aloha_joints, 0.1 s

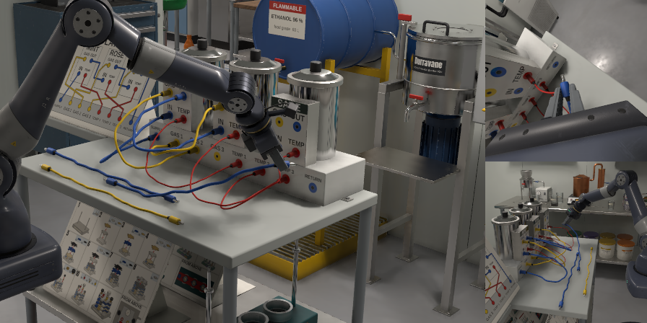R joints 38 40 72 30 41 -18, 593 -327 131, 59 -5 -81, -51 -80 -33, 15. Torso joints 489. Base. Camera -716 -1407 703, 70 64 -32, 68 -73 2
[0.667, 0.690, 1.261, 0.524, 0.711, -0.319, 0.14, 0.489, 0.000, 0.000, 0.000]

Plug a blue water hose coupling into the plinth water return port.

[0.726, 0.758, 1.163, 0.662, 0.869, -0.554, 0.00, 0.489, 0.000, 0.000, 0.000]
